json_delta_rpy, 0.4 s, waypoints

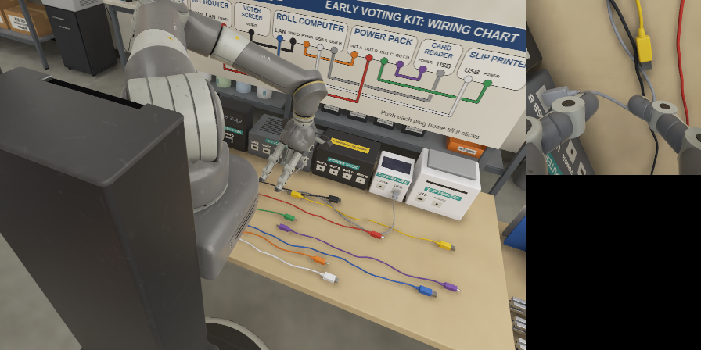R 566 -63 85, 3 1 -100, -95 31 -3, 28, tips 0 -26 176, 30 125 157, 0 25 178, -30 124 157. Base. Camera -259 -245 775, 71 25 -66, 38 -92 6

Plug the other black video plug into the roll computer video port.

{"arm": {"position": {"x": -9.5, "y": -144.2, "z": -29.5}, "rotation": {"roll": -2.5, "pitch": 1.1, "yaw": 18.9}, "thumb": {"thumb_x": 0.0, "thumb_y": 0.3, "thumb_z": 0.0}, "index": {"index_x": 0.0, "index_y": 0.1, "index_z": -0.2}, "middle": {"middle_x": 0.0, "middle_y": -0.1, "middle_z": 0.1}, "ring": {"ring_x": 0.0, "ring_y": 0.3, "ring_z": -0.2}}}
